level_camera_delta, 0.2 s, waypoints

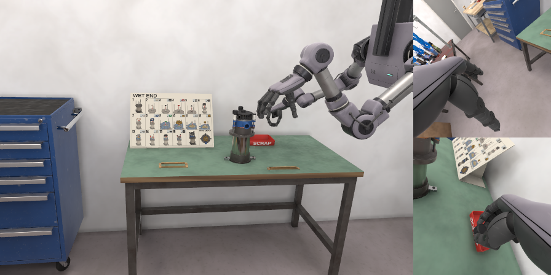R 421 488 1865, 0 100 1, -87 -1 50, 18, tips 15 32 124, 22 65 125, 5 65 125, -12 43 55, -28 40 51. L 245 240 1047, 0 100 0, 100 0 6, 96, tips 15 12 123, 26 -105 124, 5 -106 125, -16 -106 122, -40 -102 103. Base. Camera 653, 1 30 95, 100 -4 0

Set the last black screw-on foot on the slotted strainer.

R476462466499480500485t503524491i499488497m500487495r500499500l500499500 L500500500t500500500i500500500m500500500 B500500500
